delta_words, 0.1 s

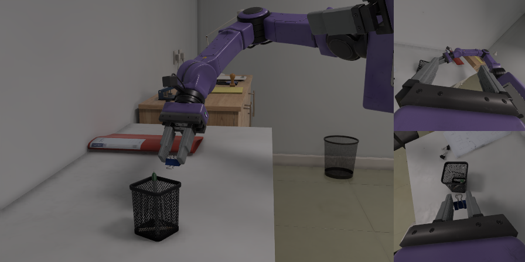R -52 259 894, -25 71 -66, -93 1 36, 31. L 193 -30 596, -52 7 85, 76 -42 50, 94. Camera 1119, 0 22 97, 100 0 0

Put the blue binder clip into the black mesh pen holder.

R left 2 up 10 near 4 tipaway 0 close 9 L right 0
